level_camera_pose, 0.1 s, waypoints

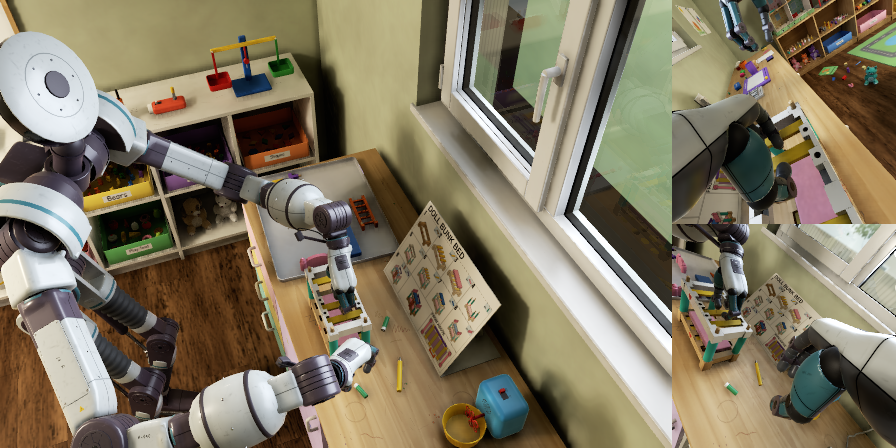R -16 1290 774, 9 99 12, 62 -15 77, 40, tips 22 28 153, 33 88 154, 9 88 154. L -51 1406 1071, -2 99 -10, -33 9 94, 12, tips 24 -35 134, 26 -81 136, 9 -55 91. Base. Camera 1564, -3 71 70, 100 5 0
R496822444509599512562485577040t500500500i500500500m500500500 L487852518498599490467509594012t500500500i500500500m500500500 B500500500

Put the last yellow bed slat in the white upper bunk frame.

Rt501500500 L486848521497600491467508594012m500501501 B500499500
